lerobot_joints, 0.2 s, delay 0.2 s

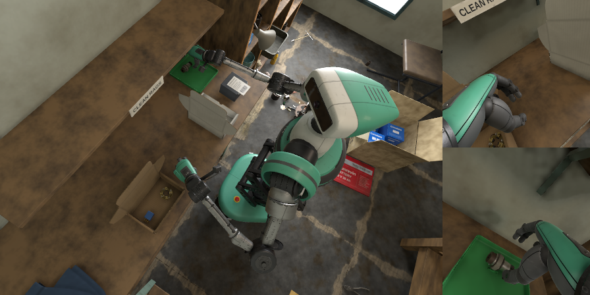R joints 48 18 -27 66 7 -44 29, 740 -218 903, 39 -2 -92, 92 -7 39, 66, tips 15 6 125, 24 87 126, 7 87 125, -10 40 66, -21 39 60. L joints -28 50 35 132 77 -62 2, 383 303 961, 7 -30 -95, -95 26 -15, 32, tips 15 -23 124, 23 -70 126, 6 -70 125, -10 -40 66, -21 -39 59. Torso joints 278. Base. Camera 214 558 1965, 9 -38 -92, -85 -52 13
{"right_j1.pos": 48.2, "right_j2.pos": 17.9, "right_j3.pos": -27.1, "right_j4.pos": 65.7, "right_j5.pos": 6.9, "right_j6.pos": -44.1, "right_j7.pos": 28.7, "right_grip.pos": 69, "right_thumb_x.pos": 15.1, "right_thumb_y.pos": 5.8, "right_thumb_z.pos": 124.6, "right_index_x.pos": 24.3, "right_index_y.pos": 86.9, "right_index_z.pos": 125.9, "right_middle_x.pos": 6.7, "right_middle_y.pos": 87.3, "right_middle_z.pos": 125.2, "right_ring_x.pos": -9.7, "right_ring_y.pos": 40.3, "right_ring_z.pos": 66.2, "right_little_x.pos": -21.3, "right_little_y.pos": 39.2, "right_little_z.pos": 59.7, "left_j1.pos": -27.9, "left_j2.pos": 49.8, "left_j3.pos": 35.5, "left_j4.pos": 132.2, "left_j5.pos": 76.7, "left_j6.pos": -62.0, "left_j7.pos": 2.2, "left_grip.pos": 33, "left_thumb_x.pos": 14.6, "left_thumb_y.pos": -23.5, "left_thumb_z.pos": 124.3, "left_index_x.pos": 23.2, "left_index_y.pos": -70.2, "left_index_z.pos": 125.6, "left_middle_x.pos": 6.0, "left_middle_y.pos": -69.8, "left_middle_z.pos": 125.3, "left_ring_x.pos": -9.7, "left_ring_y.pos": -40.2, "left_ring_z.pos": 66.2, "left_little_x.pos": -21.4, "left_little_y.pos": -38.7, "left_little_z.pos": 59.3, "t1.pos": 278.0, "forward.pos": 0.0, "left.pos": 0.0, "turn_left.pos": 0.0}

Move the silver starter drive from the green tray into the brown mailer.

{"right_j1.pos": 49.3, "right_j2.pos": 17.0, "right_j3.pos": -27.3, "right_j4.pos": 62.6, "right_j5.pos": 6.7, "right_j6.pos": -42.2, "right_j7.pos": 28.5, "right_grip.pos": 69, "right_thumb_x.pos": 15.2, "right_thumb_y.pos": 5.6, "right_thumb_z.pos": 124.5, "right_index_x.pos": 24.3, "right_index_y.pos": 87.0, "right_index_z.pos": 125.9, "right_middle_x.pos": 6.7, "right_middle_y.pos": 87.1, "right_middle_z.pos": 125.2, "right_ring_x.pos": -9.7, "right_ring_y.pos": 40.3, "right_ring_z.pos": 66.3, "right_little_x.pos": -20.8, "right_little_y.pos": 38.9, "right_little_z.pos": 59.2, "left_j1.pos": -27.8, "left_j2.pos": 49.9, "left_j3.pos": 35.4, "left_j4.pos": 132.1, "left_j5.pos": 76.7, "left_j6.pos": -62.0, "left_j7.pos": 2.2, "left_grip.pos": 33, "left_thumb_x.pos": 14.8, "left_thumb_y.pos": -23.5, "left_thumb_z.pos": 124.3, "left_index_x.pos": 23.2, "left_index_y.pos": -69.8, "left_index_z.pos": 125.4, "left_middle_x.pos": 6.0, "left_middle_y.pos": -69.9, "left_middle_z.pos": 125.3, "left_ring_x.pos": -9.8, "left_ring_y.pos": -40.6, "left_ring_z.pos": 65.5, "left_little_x.pos": -21.1, "left_little_y.pos": -38.6, "left_little_z.pos": 59.2, "t1.pos": 278.0, "forward.pos": 0.0, "left.pos": 0.0, "turn_left.pos": 0.0}
